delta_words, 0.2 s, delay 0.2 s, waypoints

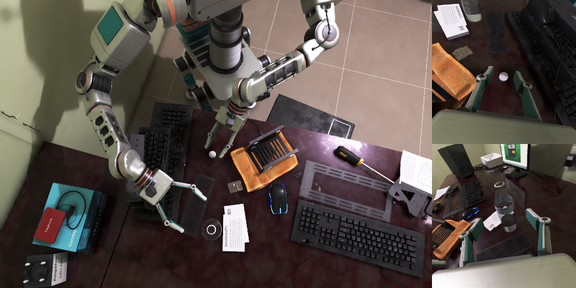R -83 945 45, 74 43 -52, -58 0 -81, 110. L -5 1052 293, -40 71 -59, -83 0 56, 54. Camera 1111, 0 96 28, 100 0 0

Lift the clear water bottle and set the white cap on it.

R right 47 down 28 near 38 tipleft 1 close 13 L left 6 down 26 near 4 tipnear 3 tipleft 2 close 6
